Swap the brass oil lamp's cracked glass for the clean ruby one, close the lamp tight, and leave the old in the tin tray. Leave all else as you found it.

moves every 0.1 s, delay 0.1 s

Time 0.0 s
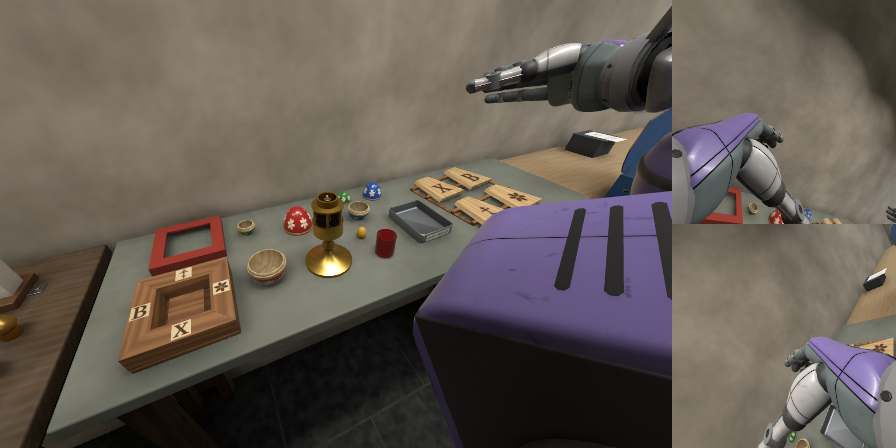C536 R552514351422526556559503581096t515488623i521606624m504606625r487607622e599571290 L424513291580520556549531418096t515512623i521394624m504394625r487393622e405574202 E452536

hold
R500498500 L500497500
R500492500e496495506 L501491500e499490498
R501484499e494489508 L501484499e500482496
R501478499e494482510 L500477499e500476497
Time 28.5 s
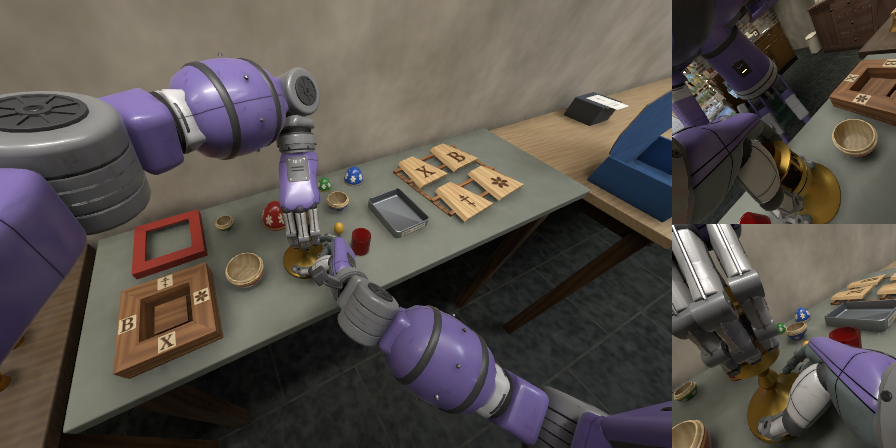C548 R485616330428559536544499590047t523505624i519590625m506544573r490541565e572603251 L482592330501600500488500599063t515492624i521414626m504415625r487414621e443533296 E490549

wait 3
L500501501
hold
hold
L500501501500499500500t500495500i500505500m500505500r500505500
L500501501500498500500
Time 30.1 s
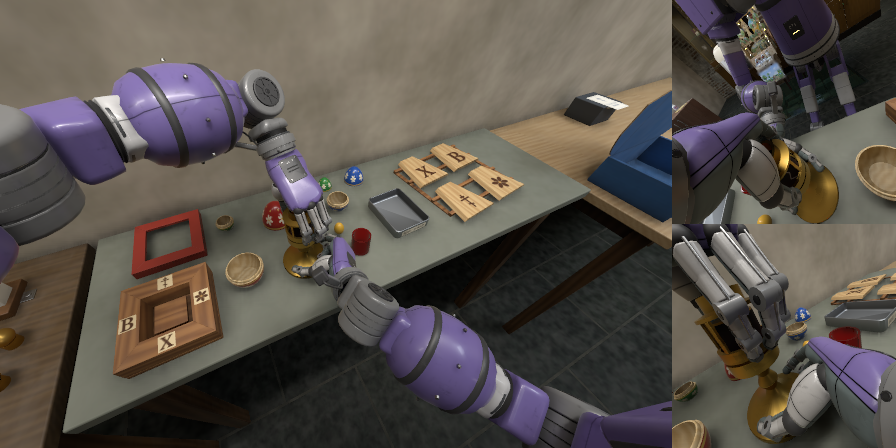C548 R485616330428559536544499590047t523505624i519590625m506544573r490541565e572603251 L482592330499600501430499572051t515485624i522420626m504418625r487423621e428533293 E490549

L501500500500448499500r500503500
L502500501500449499500e463485478
L502500501500452499500
L502500502500455500500e484468486
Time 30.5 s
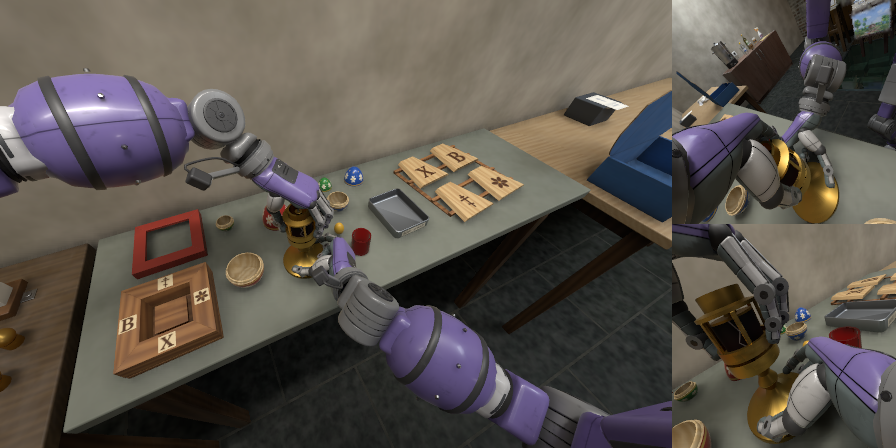C548 R485617330428559536544499590047t523505624i519590625m506544573r490541565e572603251 L482592329499600500400499502050t516485624i522420625m503418625r487426621e409529284 E490549

L501500502500462499500e497460493
L501500502500470499500t501465490r501504499
Rt492502501 L501500503500475499500
L500501502500476500500e515470501
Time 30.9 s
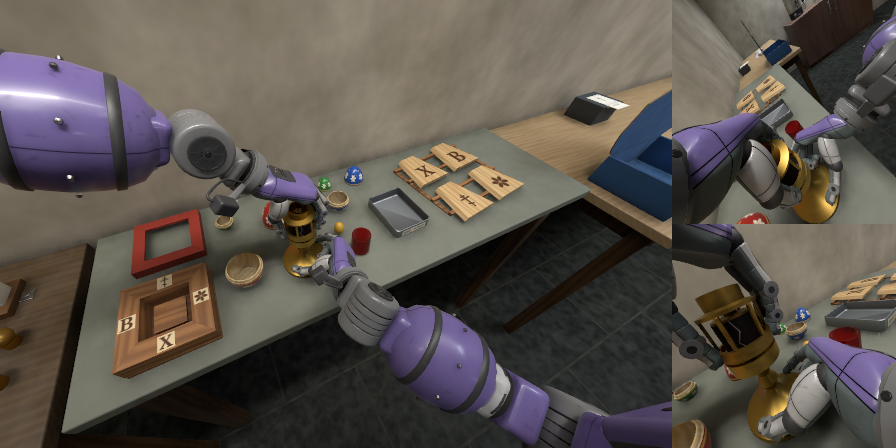C548 R485616330428559536544499590047t523505624i519590625m506544573r490541565e572603251 L483592329499600500412500452050t516485624i522420625m503419625r488427621e406514280 E490549

L500501502499476500500e509484501
Rt492506500i496492500m500500499r500500499 L500501502499474500500
Rt493511500i497488500m500500497r500500497 L500501502500472500500
Rt493513500i497485500 L500501502501470500500
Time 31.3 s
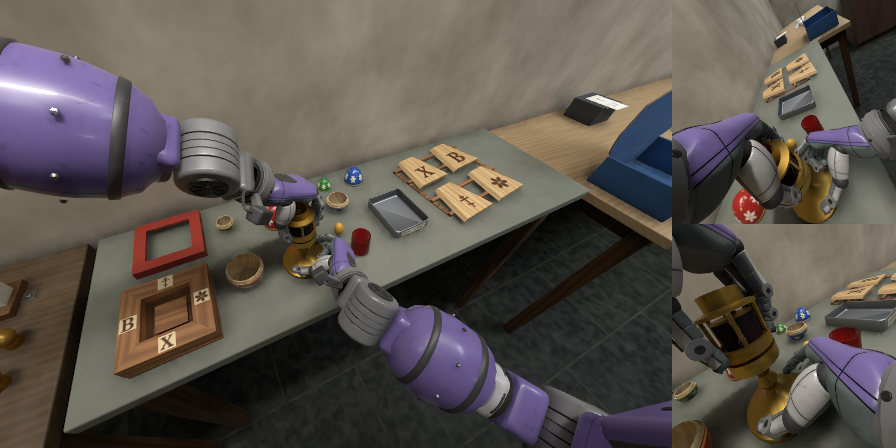C548 R485617330428559536544499590047t523505624i519590625m506544573r490541565e572603251 L483592329499600499436499423050t516485624i522420625m503419625r488427621e410507280 E490549

Rm500500497r500500497 L500501503500463500500
Ri497486500m500500497r500500497 L499501503500455500500e518508514
Rm500500497 L499500503500449500500
Ri497485500m500500497r500501497 L499500504500448500500e537504520
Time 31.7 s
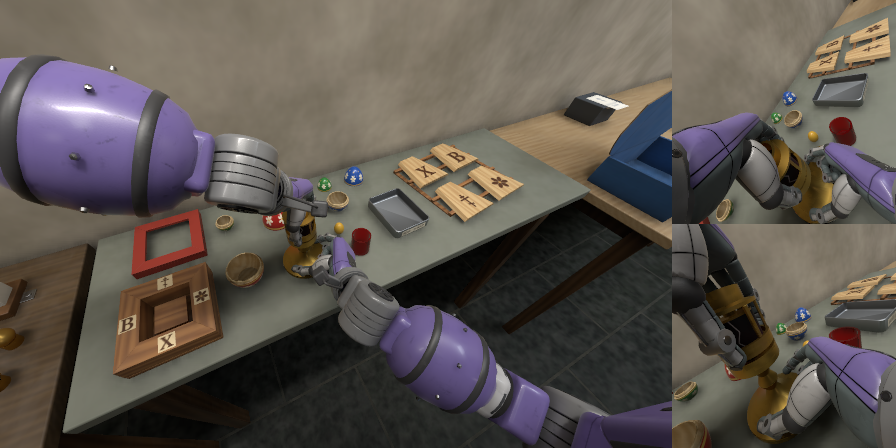C548 R485616330428559536544499590046t523506625i519590625m506544569r490541561e572602251 L484592330500600500490500400050t516485624i522421625m503419625r488427621e413511284 E490549

Rm500500497 L498501504500448500500e541504519
Rt493513500m500500497r500501497 L498501503501448501500e541507517
Rt493514499m500500497 L498500502500448501500t501463490m502512498
Ri498484499m500501498r500501498 L498499502500449501500
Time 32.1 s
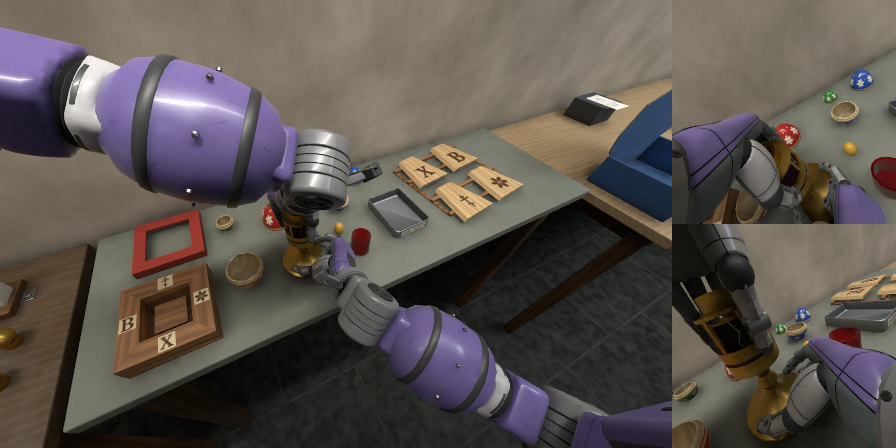C548 R485616330428559536544499590046t523506625i519589626m506544565r490542557e572603251 L483592331501600500563500422050t516486624i522421625m503419625r488427621e430514292 E490549

Rt493515499i498483499 L498499502500458501500e529511508
Rt493514500i498484500r500501499 L498499501500474501500
Rt492512500i497487500 L498498501500485500500
Rt492510500i497489500 L499499501500487500500
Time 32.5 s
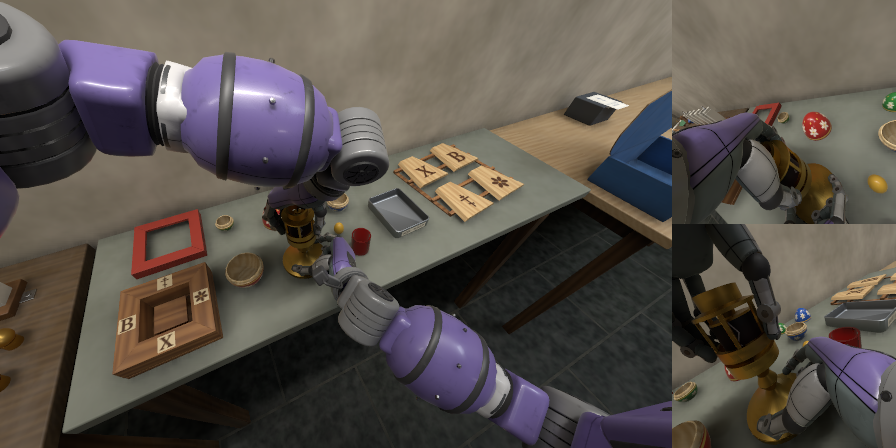C548 R485616330428559536544499590045t524506624i519589626m506545563r490543556e572603251 L483591331500600500594500466051t515486624i522421625m505419625r488427621e441519295 E490549

Rt492508500i497490500 L499500501500491500500
Rt492509500i497489500r500500501
hold
hold
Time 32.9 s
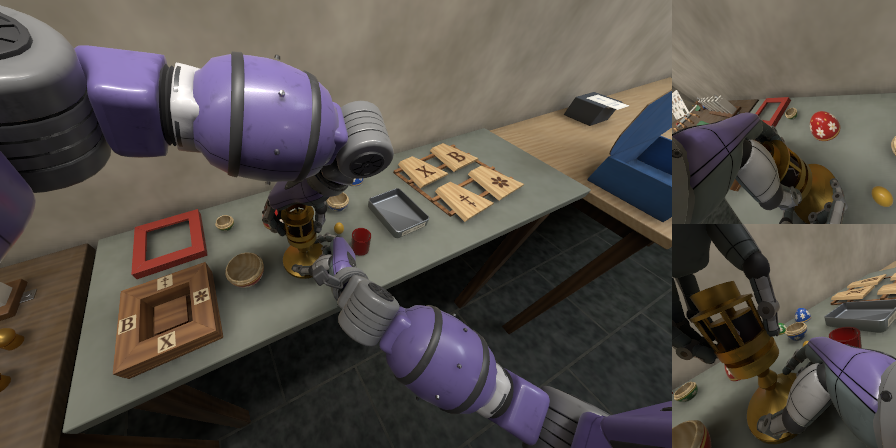C548 R485616330428559536544499590045t523506624i519589626m506545563r490543556e572603251 L483591331500600500597500476050t515486624i522421625m505419625r488427621e443520296 E490549

R500509499t494508500i498489500 L500496501
R500507499t494504500i498493500m500499503r500499502 L500491501
R500503499t494498500i498500500m500498507r500497506 L500485501
R501497499t494494500i498504500m500500507r500499507 L500480500
R502490498t493493500i498504500m500500506r500499506 L500474500e498483497
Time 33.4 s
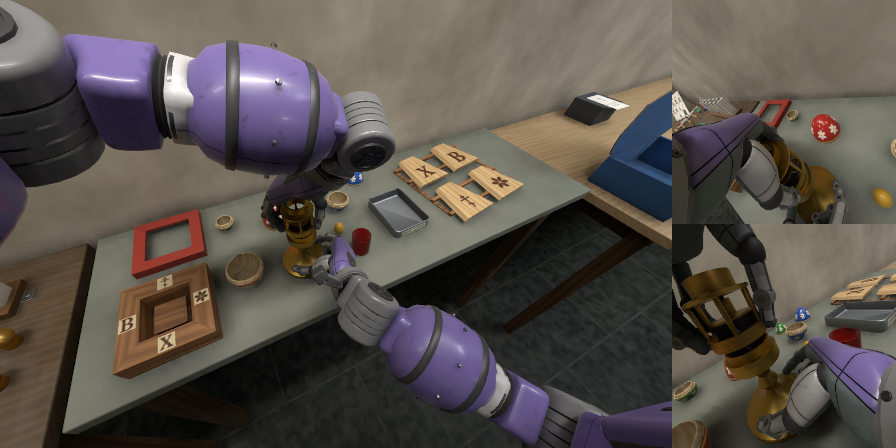C548 R485616329428560536544499590045t523506624i519590626m506543566r490542559e572603251 L483587331500600500597500476050t515486624i522421625m505419625r488427621e443518295 E490549

R505483498t493494500i497503500m500500505r500499504e501498503 L500471500e501475495
R510480496t496498500e510495504 L500474500e504473494
R513483494t499500500m500500502 L500480500e503481495
R509490496 L500488500
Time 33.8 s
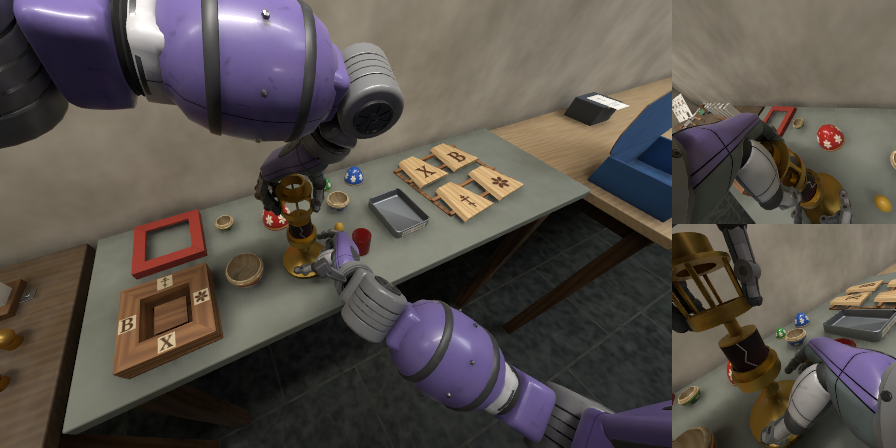C548 R488610328429561535544500590054t515499625i515594626m506543574r490540565e574602252 L483576331500600500597500476050t515486624i522421625m505419625r488427621e443509293 E490549

Rt501501500
hold
Lt503463490m500513497r500503500
R500500499
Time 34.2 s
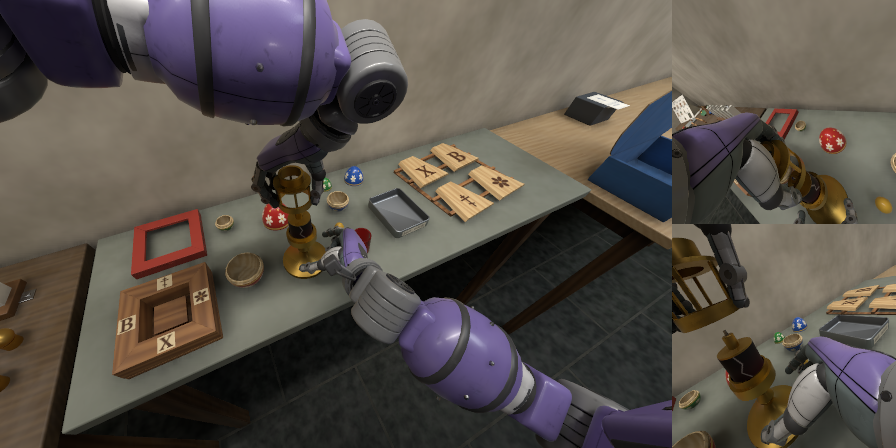C548 R490607327429561535544500590053t515500625i515594626m506543574r490540566e577601252 L483573331500600500597500476050t515486624i522421625m505419625r488427621e443506292 E490549

hold
Lr500502500
L501500499
hold
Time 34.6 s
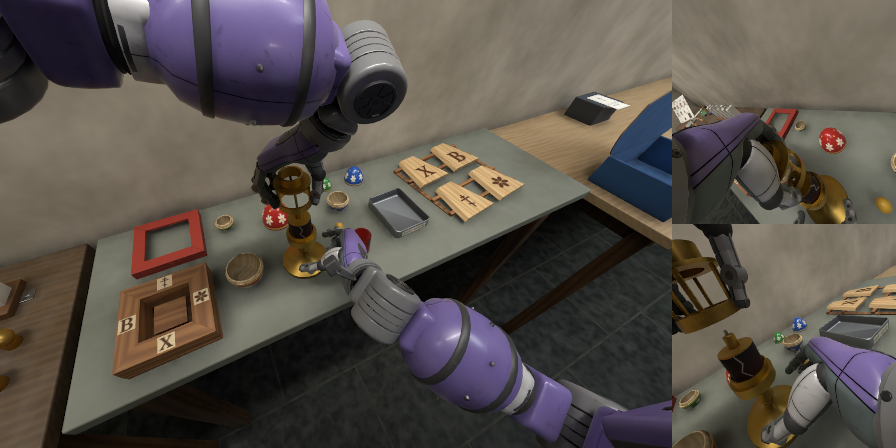C548 R490607327429561535544500590053t515500625i515594626m506543574r490540566e576601252 L483573331500600500597500476050t515486624i522421625m504419625r487427622e443506292 E490549

Lr500501500
hold
hold
R505494496499502498500t500505500i501496500 L490498498
R511486491498504496500t500510500i501490500 L479495496
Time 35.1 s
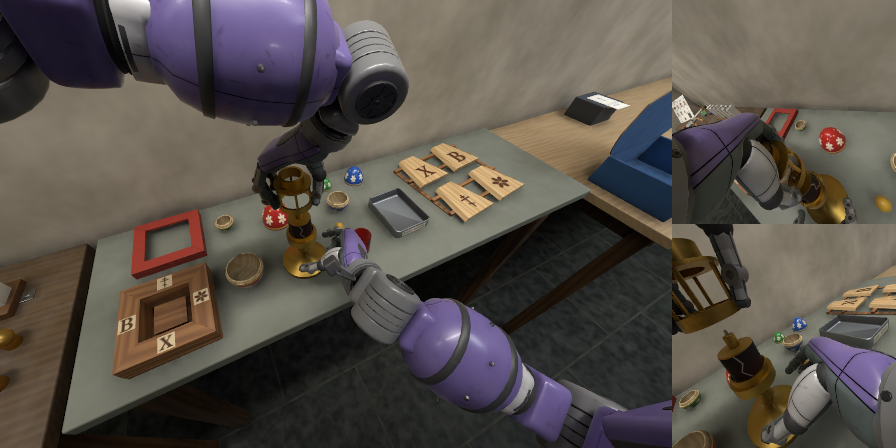C548 R490607327429561535544500590053t515501625i515594626m506543574r490540566e576601252 L483573330500600500597500476050t515486624i522421625m504419625r487427622e443506292 E490549

R512475490497505494500t499511500i500490500 L466493494
R511465491496504493500t500511500i500490500e490498518 L458493492500502500500e464484485
R506456496496502493500t500510500i500489500e482495532 L453495489499505500500e460479478
R501452501496500493500t500509500i500489500e472492543 L450497487499507500500e455485475
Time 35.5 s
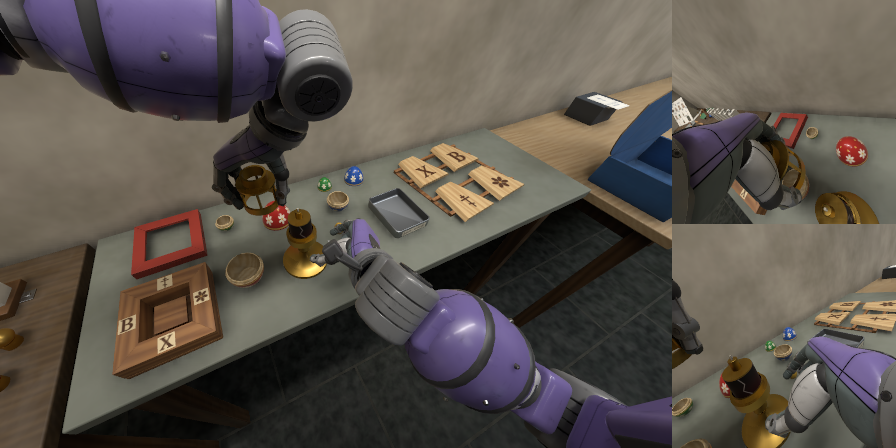C548 R496595323437569536550500587034t515513625i515581626m506543574r490540566e574601255 L467570328500600501596500473050t515486624i522421625m504419625r487427622e430503288 E490549

R492457506496499494500t500501500i500497500 L450499486500508500500e454494473
R485463509497498495500t501513498i501486497m500500498r500501499 L449499486500508500500
R481476510499499497500t500502500i500497500m500501500r500501500 L448499486500509501500
R482489509t500501500i500498500m500500501 L449499486500509501500
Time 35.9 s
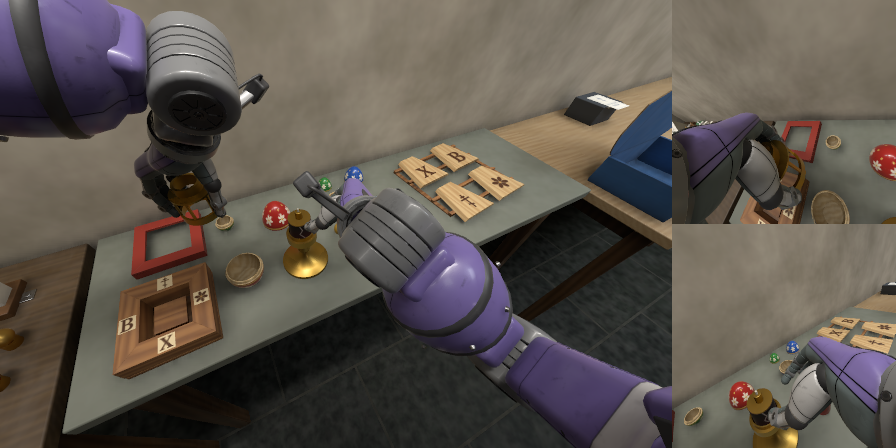C548 R492578325442575532548500588018t515523624i516568625m506543573r490540565e561596274 L444570322500600500592500462050t515486624i522421625m504419625r487427622e410499276 E490549

R489496506t499498501i499504501m500500501r500500501 L452498486500508500500
L455499487499507500500
L465499491500505501500
L474500493500504501500
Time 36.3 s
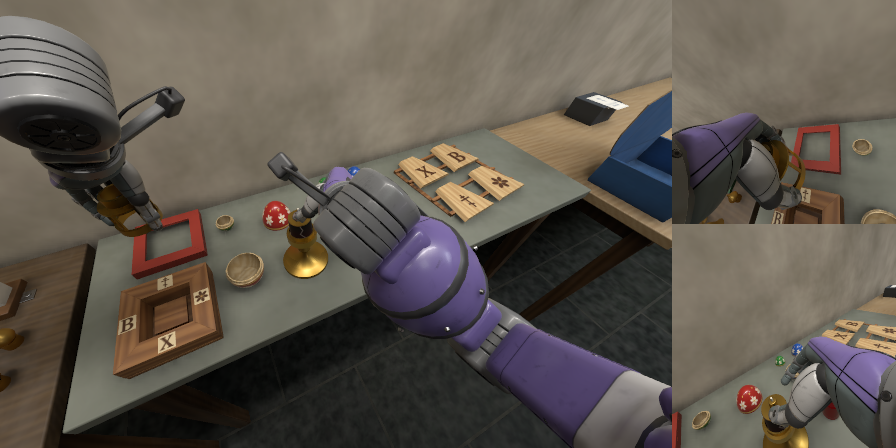C548 R488576327442575532549500587020t515522625i515571625m506543574r490540566e554595278 L424569316500600500587500451050t515486624i522421625m504419625r487427622e391503259 E490549

L487500496e488510486
hold
L500500501500500500500
hold
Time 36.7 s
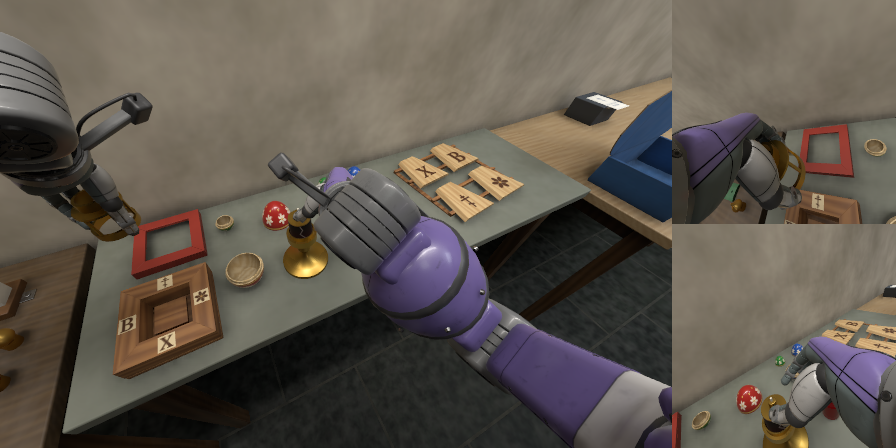C548 R488576327442575532549500587020t515523625i515571625m506543574r490540566e554595278 L419569315500600500586500448050t515486624i522421625m504419625r487427622e385507252 E490549

Rt500505500i500497500
R497504501t500507500i500495500
R494508503t500507500i500495500
R493510505t500506500i500495500
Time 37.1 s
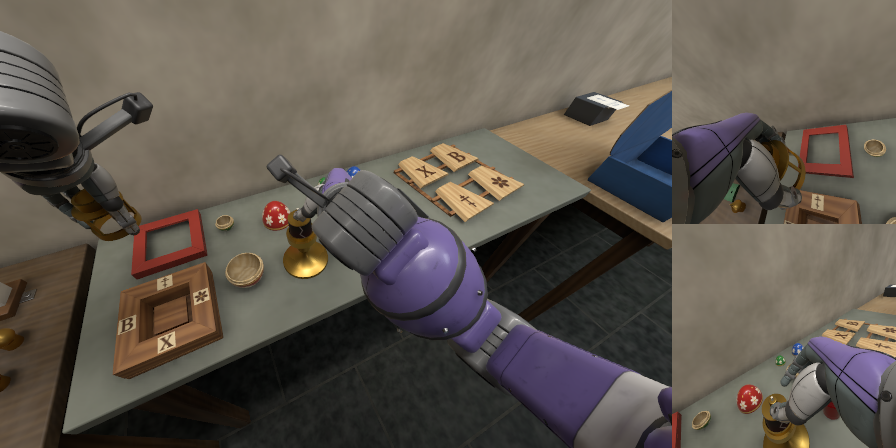C548 R487577328442575532548500587013t515528625i515568626m506543574r490540566e554595278 L419569315500600500586500448050t515486624i522421625m504419625r487427622e385507252 E490549

R493510505t500505500i500495500
R494509504t500506500i500494500
R495506502t500506500i500494500
R498504501t500506500i500494500 Lt504463490i498521496
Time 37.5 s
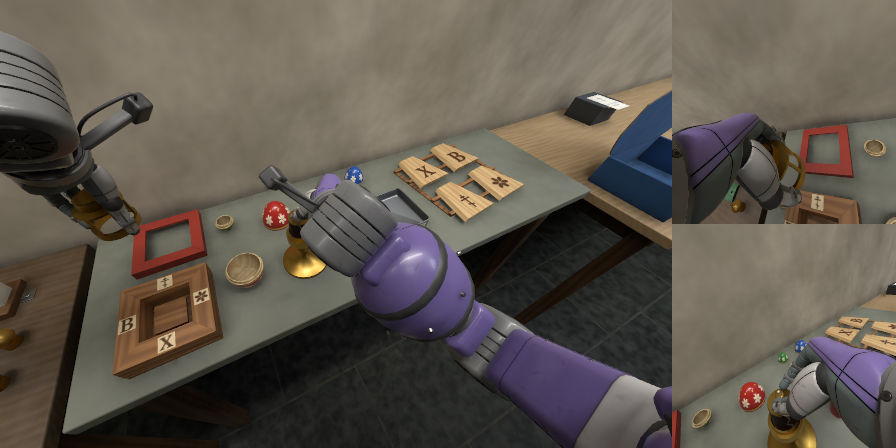C548 R484581330442575532548500587003t515534625i515562626m506543574r490540566e554596276 L419569315500600500586500448050t515486624i522421625m504419625r487427622e385507252 E490549

Rt500501499
R500500500t500506498i501495498
Rt501511496i502491496m500500497r500500497
Rt502515495i502489495
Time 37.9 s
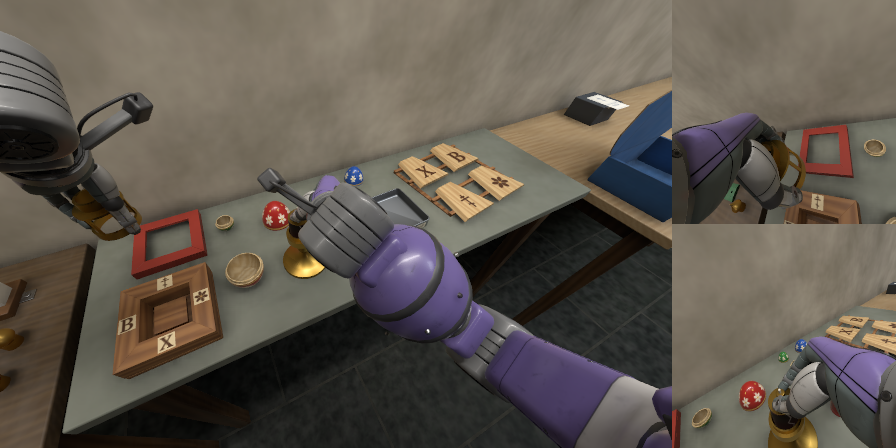C548 R484582330442575532549500587001t515535625i516559626m506543574r490540566e554596276 L419569315500600500586500448050t516485624i521421625m504419625r487427622e385507252 E490549

Ri502489496m500500497r500500497
Rt501512496m500500497r500500497
Rm500500497
Rm500500497r500500497 Lt502464490i499522496
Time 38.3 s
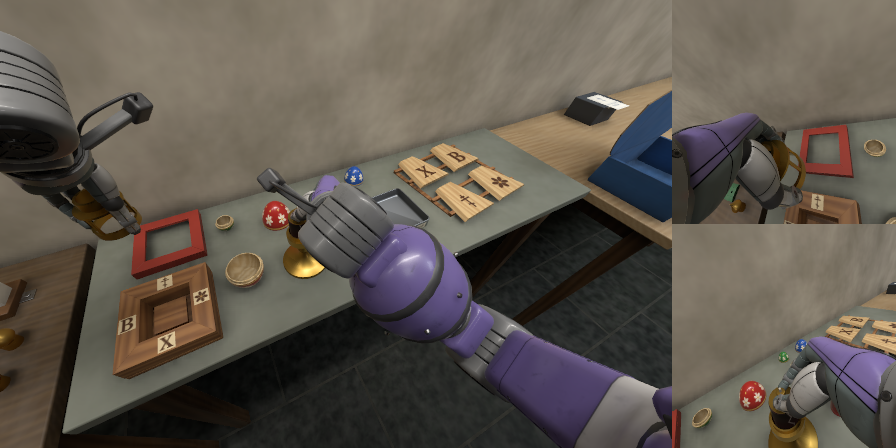C548 R484582330442575532549500587000t515537624i516559625m506544570r490541562e553596276 L419569315500600500586500448050t516485624i521421625m504419625r487427622e385507252 E490549

R500495500
R501490500t502512496m500500497r500501497
R506487501500501500500e499494509
R513487503500503500500
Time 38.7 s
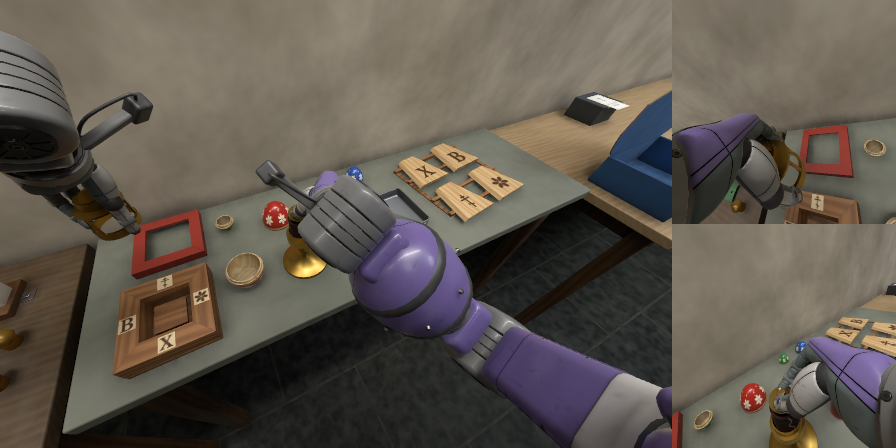C548 R484579330442575532549500587000t515537624i516559625m506544567r490541558e553595277 L419569315500600500586500448050t516485624i522421625m504419625r487427622e386507252 E490549

R527493506500506500500m500500497r500501498
R539504508500509500500 Lt501464490r501501499
R544517509500511500500e533505483
R541527508500510500500m500501499r500501499e537506476
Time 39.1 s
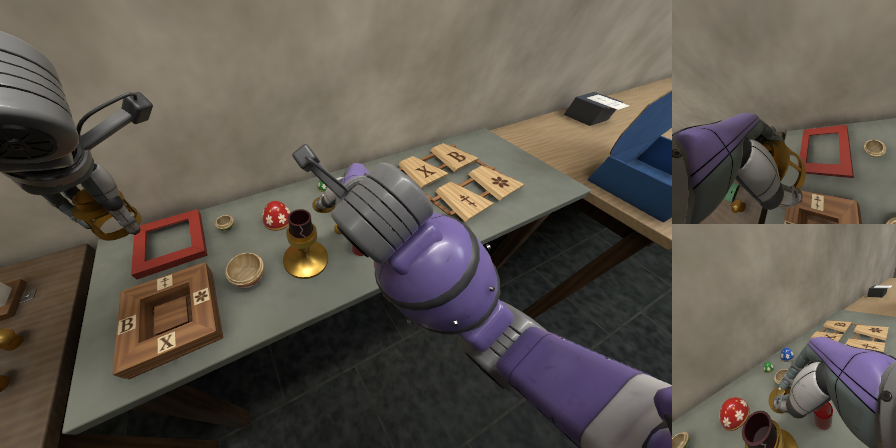C548 R497578333446575538558500582000t515537624i516559625m506544564r490542556e558595277 L419569315500600500586500448050t516485624i522421625m504419625r487427621e385507252 E490549

R536533507500509499500e535506471 Lt501464490r501504499
R530535506500507499500e529505471
R521531504500505500500e521504476
R512523502500503500500e513503484
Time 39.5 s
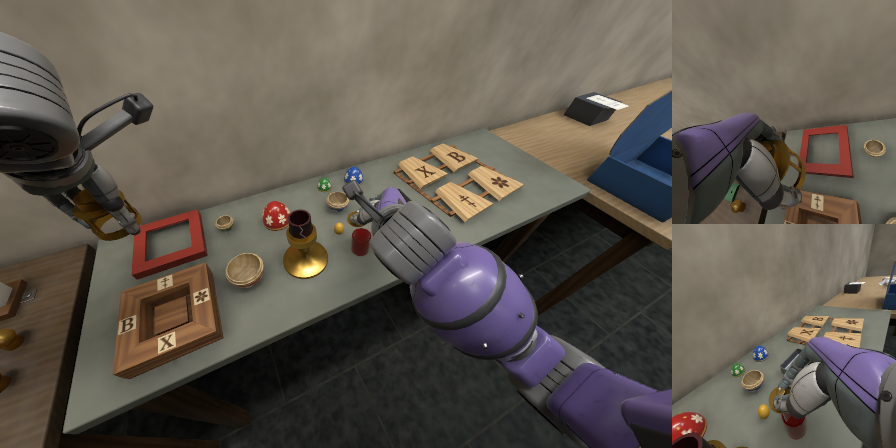C548 R512592336451575544567500574000t515537624i516559625m506545563r490543555e573597265 L419570315500600500586500448050t515485624i522421625m504419625r488427621e385507252 E490549

R505513501 L500499500
R501505500
hold
hold
